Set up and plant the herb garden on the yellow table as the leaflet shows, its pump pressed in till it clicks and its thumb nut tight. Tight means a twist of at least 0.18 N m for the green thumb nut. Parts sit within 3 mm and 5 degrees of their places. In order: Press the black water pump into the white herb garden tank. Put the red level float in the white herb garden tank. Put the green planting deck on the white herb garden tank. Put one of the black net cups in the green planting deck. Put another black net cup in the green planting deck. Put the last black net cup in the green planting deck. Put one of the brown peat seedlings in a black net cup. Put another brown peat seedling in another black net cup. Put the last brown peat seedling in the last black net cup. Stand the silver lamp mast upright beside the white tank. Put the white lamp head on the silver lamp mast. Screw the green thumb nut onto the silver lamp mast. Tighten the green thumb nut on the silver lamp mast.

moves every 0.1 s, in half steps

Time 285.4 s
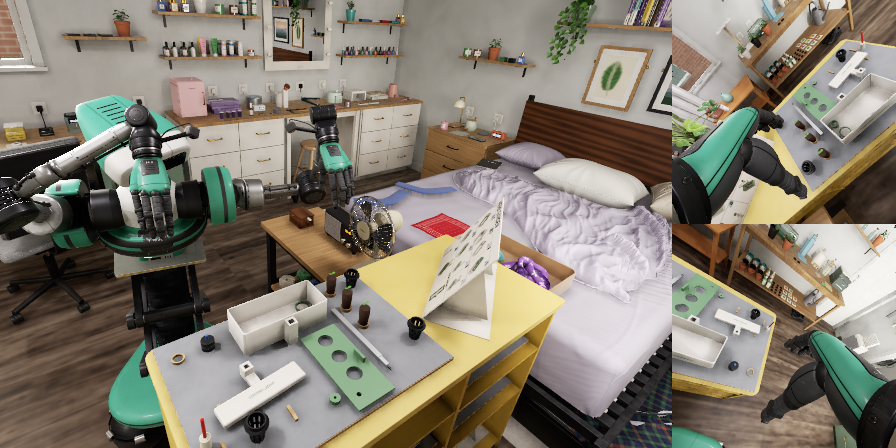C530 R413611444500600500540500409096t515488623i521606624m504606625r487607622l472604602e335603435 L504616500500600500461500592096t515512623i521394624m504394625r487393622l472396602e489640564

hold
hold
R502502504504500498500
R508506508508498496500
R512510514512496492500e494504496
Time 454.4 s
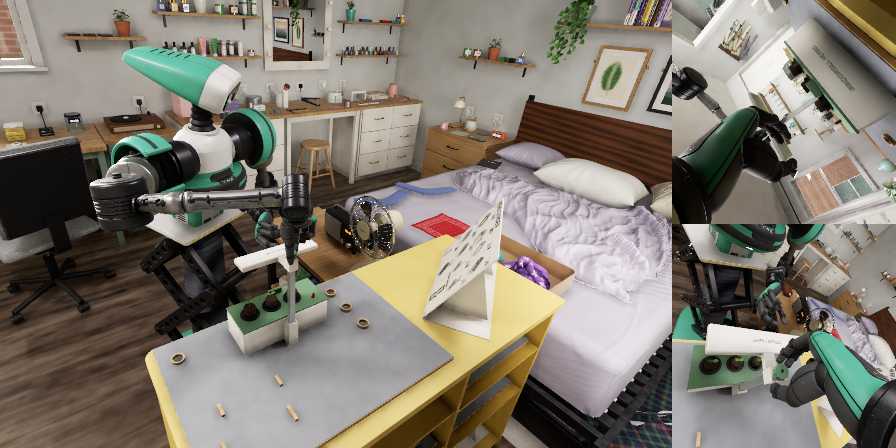C530 R485627440503600502490499599029t515524625i524568626m506569625r490540566l479539559e408589418 L476652487585501448552500585030t515476624i523430625m506430626r490460566l479461560e443669614

R500500502500450502500t500505500i500494500m500495500
R498500502500468502500t500504500i500494500m500495500
Rt500504500i500494500m500495500
R500500500t499500500i499499500m500495500
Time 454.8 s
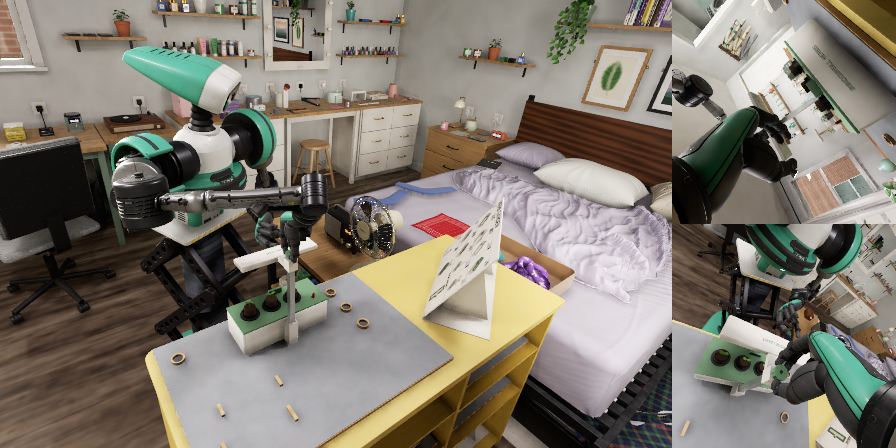C530 R485627441502600502465499594021t515527625i524563626m506564625r490540566l479539559e415590421 L476651487585501448552500585030t515476624i523430625m506430626r490460566l479461560e443669614

R500500500500504500500i499500499m500495500
R500500498500512500500t500505499i499495499m500499500e492492496
R500500498500524500500t501511497i499493498m500498498r500501498l500500499
R500500496500542500500t502514497i499492499m500497498r500500497l500500497
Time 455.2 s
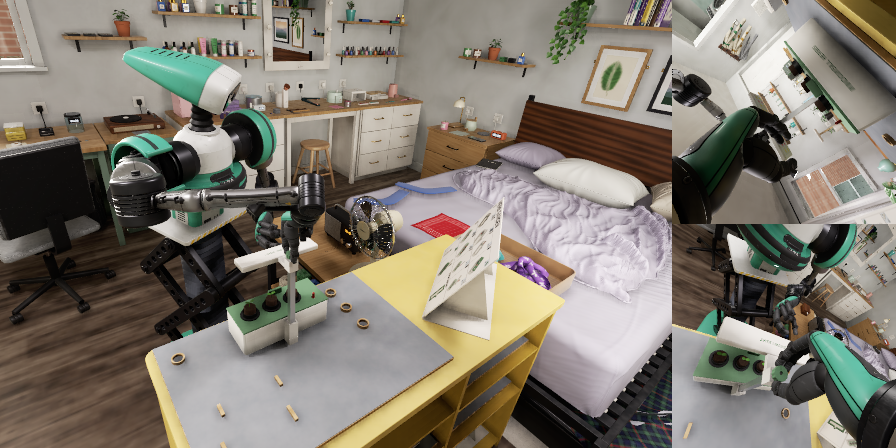C530 R485627440502600502471499596020t515527625i524562626m506562626r490540566l479539559e413589420 L476652487585501448552500585030t515476624i523430625m506430626r490460566l479461560e444670614

R500500496500560502500t502514497i499493498m500495498
R498500496500578502500t503514497i499492498m499494498r500500497e428500478
R496500498500596500500t503515496i498491497m499493497r500500497l501501498
R496500498500606500500t504516496i498491497l501501498
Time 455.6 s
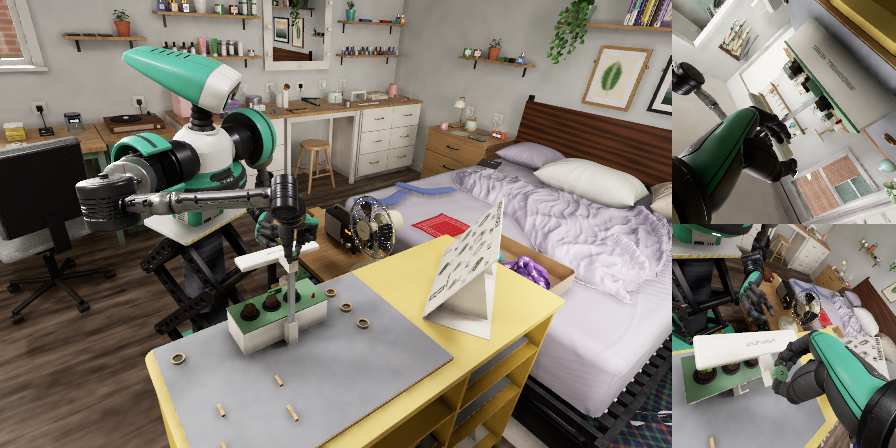C530 R485627440501600501520498598018t514529625i524561626m506562625r491540562l479539556e398589416 L476651487585501448552500585030t515476624i523430625m506430626r490460566l479461560e443669614

R496500498502608500500r500500497l501501498e404498490
R496500498502606500500l500500498
R496500500500602502500r499500497l500500498
R498500502500600502500
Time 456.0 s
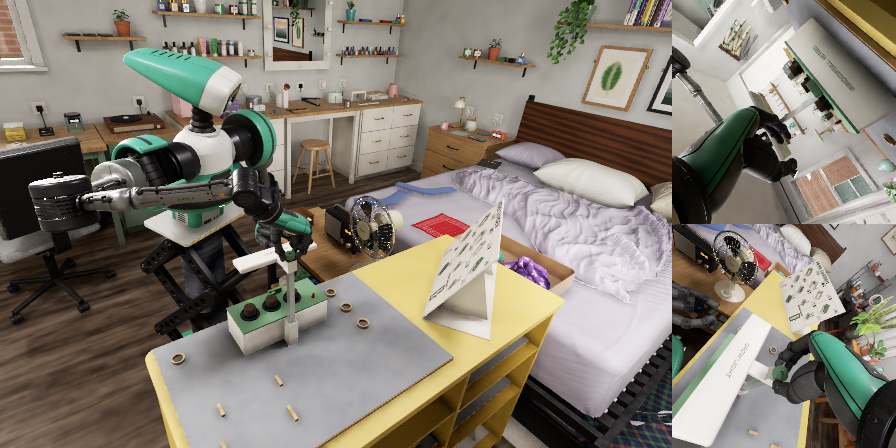C530 R484626439501600502588498547017t514529625i524561626m506562625r491540559l479540553e381589414 L476651487585501448552500585030t515476624i523430625m506430626r490460566l479461560e444670614

R498500504500600500500r499501498l500501498e472482506
R498500504498600500500
R498500504498600502500
R500500504498602502500t505516496r500501499l500501499e542458510
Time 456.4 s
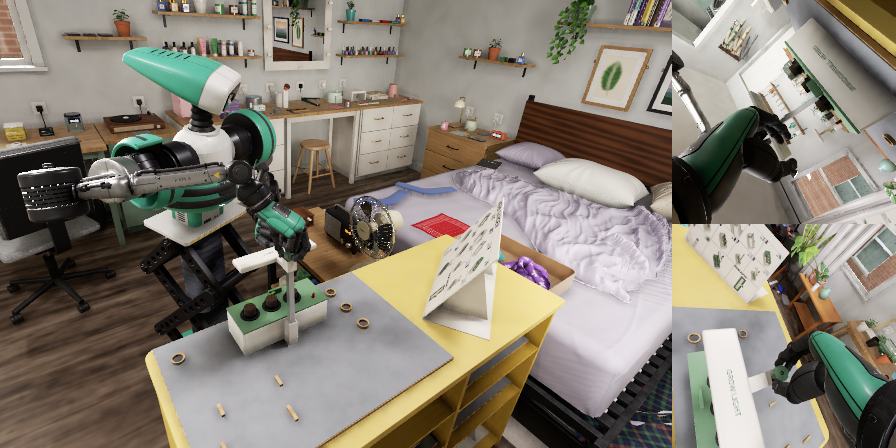C530 R484626440502600503597499475017t514529625i524561626m506562625r490541557l479541552e379584415 L476651487585501448552500585030t515476624i523430625m506430626r490460566l479461560e444670614

R502500504498606502500
R502498504498608502500e584440526
R502498504498608504500r500502499
R502498504498610504500e600448542
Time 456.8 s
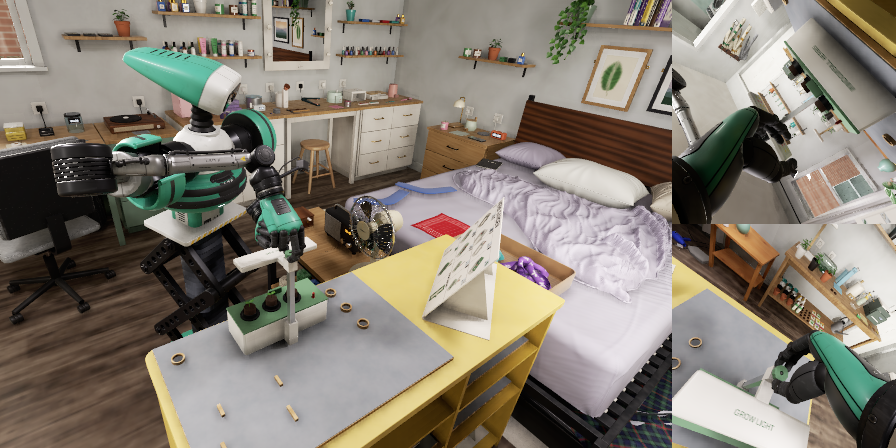C530 R484627440503600503558501419017t515529625i524561626m506562625r490541556l478542551e395573420 L476651487585501448552500585030t515476624i523430625m506430626r490460566l479461560e444670614

R502498504498610504500
R502498502498608504500e594476548
R502500502498608504500e586474556
R502500502500606504500e574472560
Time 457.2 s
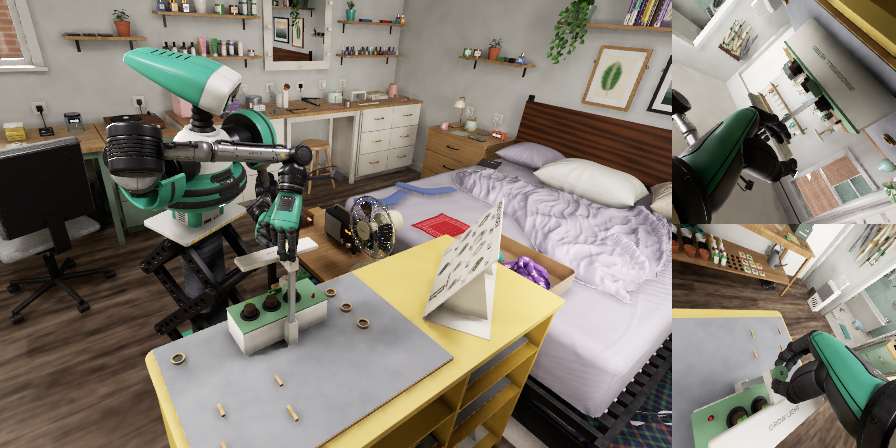C530 R485627441503600502472503404017t515529625i524561626m506562625r490543556l478542551e414567431 L476652487585501448552500585030t515476624i523430625m506430626r490460566l479461560e444670614

R502498500500594504500e558480552
R500498500500576502500
R498498500500556502500t504514496m500494498e528498522
R498498500500542502500t505514495i497490496m500492497e520490524
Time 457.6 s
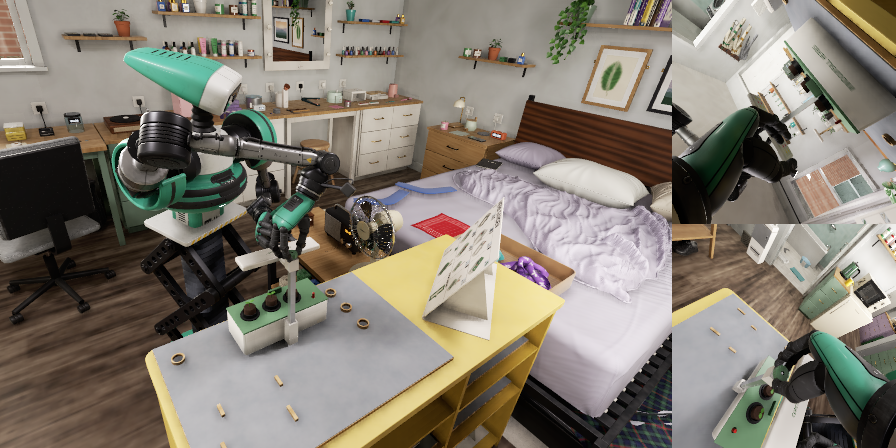C530 R485627441502600502423503436017t515529625i524561626m506562625r490543556l478542551e423564438 L477651487585501448552500585030t515476624i523430625m506430626r490460566l479461560e444670614

R498498500500524500500t503510497i498492497m500495498
R500498502
Ri498493498m500496499
R500498500
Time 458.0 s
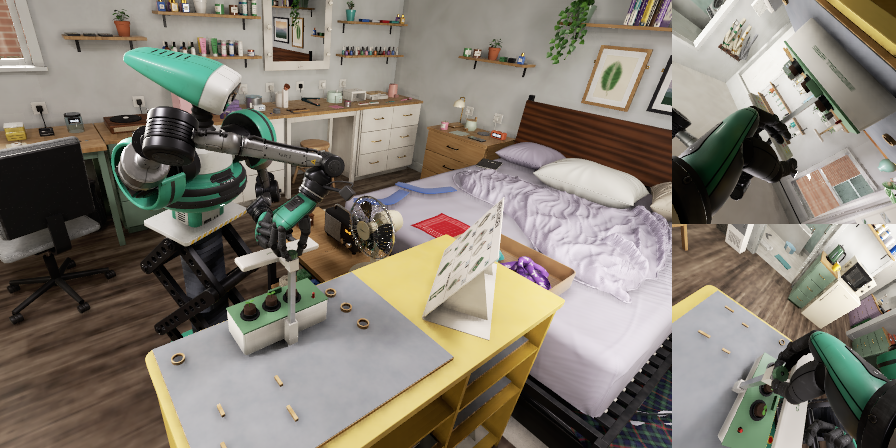C530 R485627441502600502417503444017t516529625i524560626m506562625r490543556l478542551e424563440 L476651487585501448552500585030t515476624i523430625m506430626r490460566l479461560e444670614

hold
hold
hold
R498498500
hold
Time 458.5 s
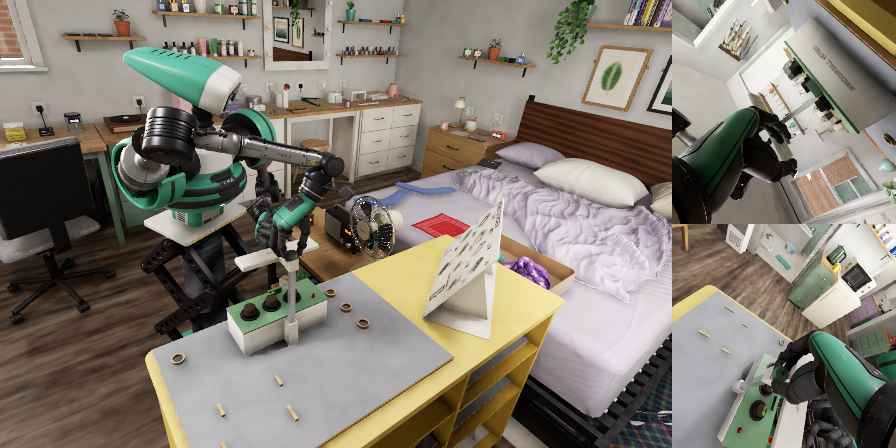C530 R485627441502600502417503444017t516529625i524561626m506562625r490543556l478542551e424563440 L476651487585501448552500585030t515476624i523430625m506430626r490460566l479461560e444670614

hold
hold
R500498500500498500500t501506499i499496499m500498499
Rt500501500i500499500m500499500
R500498502500498500500t500499500i500501500m500501500
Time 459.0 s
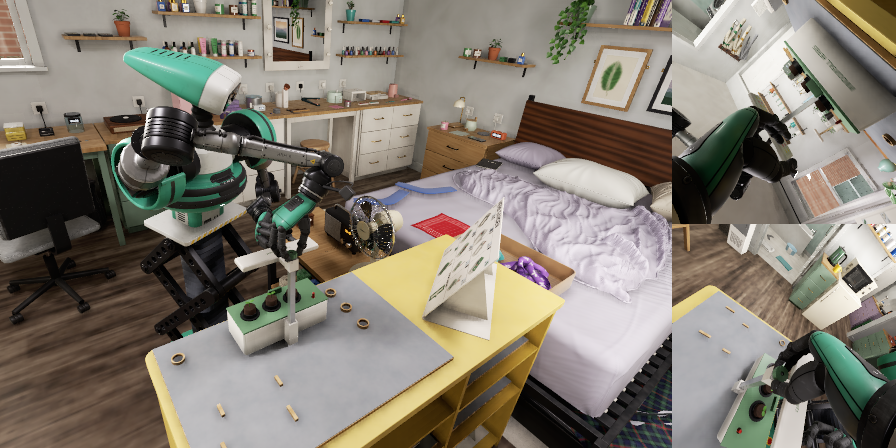C530 R485627441502600502418503443019t516527625i524561626m506562626r490543556l478542551e424563440 L476651487585501448552500585030t515476624i523430625m506430626r490460566l479461560e444670614

R498498502500494500500t500499500i500502500m500502500
R500498502500482500500t500498500i500502500m500503500
R500500502500466500500t500498500i500503500m500503500
R500500504500446500500t500493500i500509500m500508500r500499502l500499501e474484494
